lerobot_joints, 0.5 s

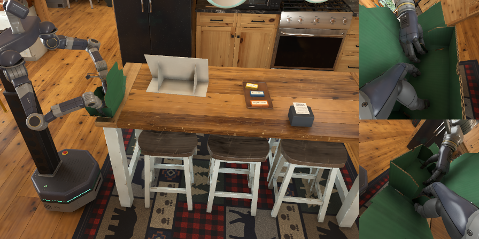R joints 44 47 -68 83 76 -77 -68, 493 -116 17, 15 4 -99, 0 100 4, 17, tips 18 47 122, 21 59 123, 4 99 126, -12 99 122, -25 86 108. L joints 38 65 -96 94 63 -49 2, 477 28 17, 1 -1 -100, -56 83 -1, 73, tips 15 -4 124, 24 -90 125, 6 -93 125, -10 -40 66, -22 -39 60. Torso joints 656. Base. Camera 1146 -1553 1170, -10 78 -62, 99 11 -2
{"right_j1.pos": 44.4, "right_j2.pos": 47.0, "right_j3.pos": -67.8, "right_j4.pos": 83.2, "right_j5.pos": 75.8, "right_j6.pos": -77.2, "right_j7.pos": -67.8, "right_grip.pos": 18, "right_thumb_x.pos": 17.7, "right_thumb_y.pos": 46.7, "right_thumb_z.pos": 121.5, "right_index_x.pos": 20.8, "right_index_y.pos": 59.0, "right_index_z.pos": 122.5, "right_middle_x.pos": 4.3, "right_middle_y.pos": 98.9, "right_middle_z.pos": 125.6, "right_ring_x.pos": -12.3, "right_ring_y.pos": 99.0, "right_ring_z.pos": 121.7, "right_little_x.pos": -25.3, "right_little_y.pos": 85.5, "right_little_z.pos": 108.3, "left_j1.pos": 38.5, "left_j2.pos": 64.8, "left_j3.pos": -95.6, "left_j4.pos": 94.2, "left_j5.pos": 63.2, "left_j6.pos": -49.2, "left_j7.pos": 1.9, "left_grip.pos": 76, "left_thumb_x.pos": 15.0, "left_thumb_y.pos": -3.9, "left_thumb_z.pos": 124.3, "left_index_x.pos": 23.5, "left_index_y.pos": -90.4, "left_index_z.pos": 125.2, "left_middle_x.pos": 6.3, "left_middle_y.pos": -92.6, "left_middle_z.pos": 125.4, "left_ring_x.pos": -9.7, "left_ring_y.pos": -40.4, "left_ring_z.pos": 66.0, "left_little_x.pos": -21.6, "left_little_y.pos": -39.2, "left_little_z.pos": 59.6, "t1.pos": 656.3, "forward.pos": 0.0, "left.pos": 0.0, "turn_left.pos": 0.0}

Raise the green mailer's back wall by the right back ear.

{"right_j1.pos": 48.6, "right_j2.pos": 43.9, "right_j3.pos": -69.9, "right_j4.pos": 88.8, "right_j5.pos": 71.1, "right_j6.pos": -75.6, "right_j7.pos": -65.7, "right_grip.pos": 3, "right_thumb_x.pos": 19.8, "right_thumb_y.pos": 53.2, "right_thumb_z.pos": 118.3, "right_index_x.pos": 20.1, "right_index_y.pos": 40.6, "right_index_z.pos": 113.0, "right_middle_x.pos": 4.0, "right_middle_y.pos": 98.1, "right_middle_z.pos": 124.9, "right_ring_x.pos": -12.2, "right_ring_y.pos": 99.0, "right_ring_z.pos": 121.7, "right_little_x.pos": -26.3, "right_little_y.pos": 89.5, "right_little_z.pos": 108.2, "left_j1.pos": 38.9, "left_j2.pos": 69.1, "left_j3.pos": -85.9, "left_j4.pos": 101.8, "left_j5.pos": 66.3, "left_j6.pos": -59.7, "left_j7.pos": 5.8, "left_grip.pos": 75, "left_thumb_x.pos": 15.4, "left_thumb_y.pos": -2.9, "left_thumb_z.pos": 124.2, "left_index_x.pos": 23.6, "left_index_y.pos": -90.2, "left_index_z.pos": 125.2, "left_middle_x.pos": 6.5, "left_middle_y.pos": -90.7, "left_middle_z.pos": 125.3, "left_ring_x.pos": -9.8, "left_ring_y.pos": -40.0, "left_ring_z.pos": 66.0, "left_little_x.pos": -21.4, "left_little_y.pos": -38.8, "left_little_z.pos": 59.6, "t1.pos": 655.2, "forward.pos": 0.0, "left.pos": 0.0, "turn_left.pos": 0.0}
